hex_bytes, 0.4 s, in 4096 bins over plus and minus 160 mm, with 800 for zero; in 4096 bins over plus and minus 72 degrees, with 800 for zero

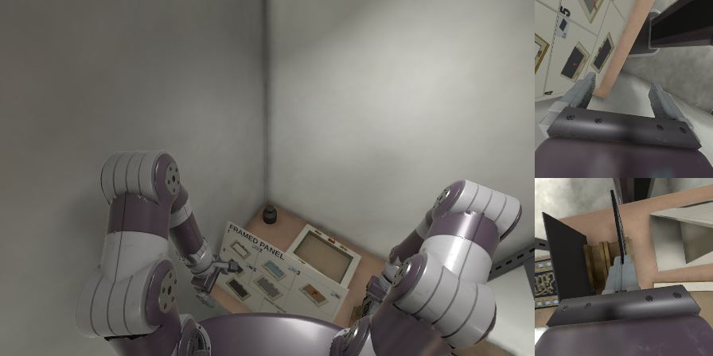R 324 738 150, -27 86 -43, -85 0 53, 4. L -163 711 229, 15 98 -10, -27 -6 -96, 94. Base. Camera 911, 0 69 73, 100 0 0

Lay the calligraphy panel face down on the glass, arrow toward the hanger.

8418034F87EB77E7FEFFF7FA80B7FF800800800000800800800
